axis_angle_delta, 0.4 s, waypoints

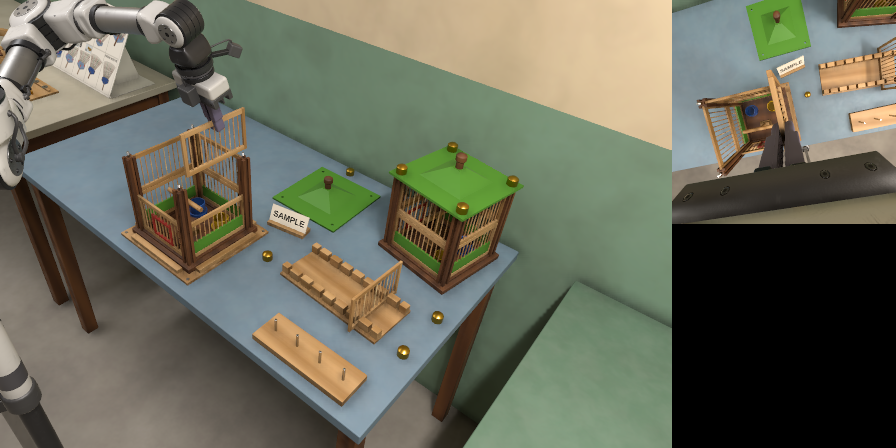R 640 -106 352, 27 -1 -96, -1 -100 0, 5. Base. Camera 14 -886 889, 63 46 -63, 63 -77 7

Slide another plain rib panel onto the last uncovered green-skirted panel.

position: -0.3 1.3 -0.8; rotation: 0.54 0.81 0.24 0.3; gripper: 0.0
